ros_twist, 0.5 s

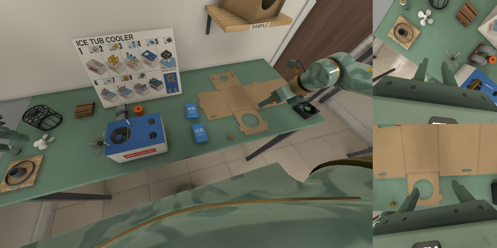R 397 -469 106, 34 5 -94, 15 -99 0, 82. L 399 388 211, 27 12 -95, 41 -91 0, 34. Base. Camera 147 -17 518, 50 -15 -85, -28 -96 0

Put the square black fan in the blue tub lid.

right_twist: {linear: {x: 0.000, y: -0.001, z: 0.000}, angular: {x: 0.00, y: 0.00, z: 0.00}}
right_gripper: {position: 0.082}
left_twist: {linear: {x: 0.000, y: 0.000, z: 0.000}, angular: {x: 0.00, y: 0.00, z: 0.00}}
left_gripper: {position: 0.034}
cmd_vel: {linear: {x: -0.024, y: -0.122}, angular: {z: 0.005}}
